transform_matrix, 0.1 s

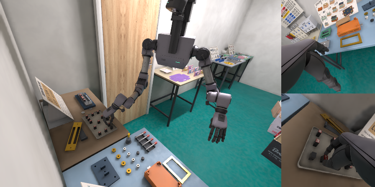R 555 -317 36, 0 0 -100, 75 -66 0, 4, tips 15 33 125, 22 61 126, 5 44 74, -11 40 66, -27 38 59. L 487 386 198, 0 0 -100, -100 0 0, 96, tips 15 12 123, 26 -105 124, 5 -106 125, -16 -106 122, -40 -102 103. Base. Camera 1214 162 795, -81 -29 -51, -38 92 8
right matrix: 0.665 0.747 -0.002 0.555 0.747 -0.665 0.001 -0.317 -0.001 -0.003 -1.000 0.036; gripper: 0.004; thumb: 0.015 0.033 0.125; index: 0.022 0.061 0.126; middle: 0.005 0.044 0.074; ring: -0.011 0.040 0.066; little: -0.027 0.038 0.059
left matrix: 0.001 -1.000 0.000 0.487 -1.000 -0.001 0.000 0.386 0.000 0.000 -1.000 0.198; gripper: 0.096; thumb: 0.015 0.012 0.123; index: 0.026 -0.105 0.124; middle: 0.005 -0.106 0.125; ring: -0.016 -0.106 0.122; little: -0.040 -0.102 0.103
base: 0.000 0.000 0.000

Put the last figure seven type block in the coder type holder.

right matrix: 0.665 0.746 -0.002 0.556 0.746 -0.665 0.002 -0.317 0.000 -0.002 -1.000 0.035; gripper: 0.000; thumb: 0.016 0.036 0.124; index: 0.021 0.057 0.126; middle: 0.005 0.043 0.074; ring: -0.012 0.041 0.065
left matrix: 0.001 -1.000 0.001 0.487 -1.000 -0.001 -0.001 0.386 0.001 -0.001 -1.000 0.198
